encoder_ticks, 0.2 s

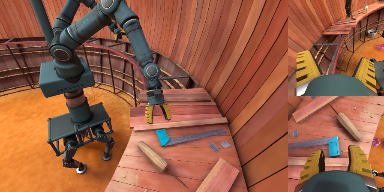R joints 19 44 -56 96 156 -14 79, 315 -733 86, -17 -59 -79, -96 28 0, 56. L joints 10 31 -2 109 59 66 17, 528 101 238, 6 -94 -32, -91 9 -41, 87. Torso joints 151. Camera 58 -1041 479, 42 70 -57, 86 -51 0
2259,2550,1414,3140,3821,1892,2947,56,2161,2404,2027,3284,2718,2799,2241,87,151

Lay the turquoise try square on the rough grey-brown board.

2293,2556,1457,3101,3776,1864,2991,55,2161,2405,2027,3284,2718,2799,2240,87,152
